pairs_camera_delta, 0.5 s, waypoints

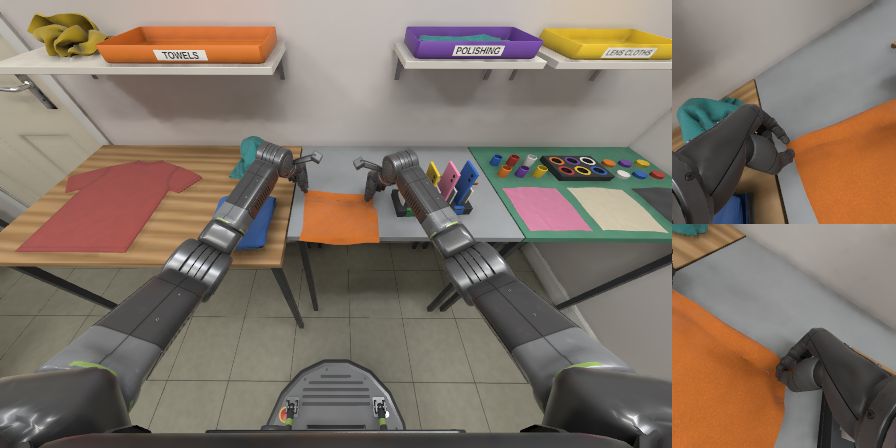R 109 -92 779, -21 69 69, 0 -71 70, 0, tips 14 41 124, 17 50 125, 6 45 63, -10 43 56, -22 42 51. L -104 -125 771, 17 62 77, 0 78 -63, 2, tips 16 -34 124, 16 -58 125, 7 -44 67, -10 -42 59, -22 -41 54. Base. Head 0 47. Camera 564, 0 -63 -78

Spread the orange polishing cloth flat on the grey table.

R: position x=+0 y=-10 z=-13 rotation rx=-0.1 ry=+0.1 rz=+0.0 thumb thumb_x=+3 thumb_y=+12 thumb_z=-4 index index_x=+1 index_y=-10 index_z=-4 middle middle_x=+0 middle_y=-1 middle_z=+0 ring ring_x=+0 ring_y=+0 ring_z=+1 little little_x=+0 little_y=+0 little_z=+0 | L: position x=+0 y=-5 z=-7 grip=+15 thumb thumb_x=-1 thumb_y=+9 thumb_z=+1 index index_x=-2 index_y=-11 index_z=+1 middle middle_x=+0 middle_y=+0 middle_z=+5 ring ring_x=+0 ring_y=+1 ring_z=+6 little little_x=+0 little_y=+1 little_z=+4 | base forward=+0 left=+0 turn_left=+0.0
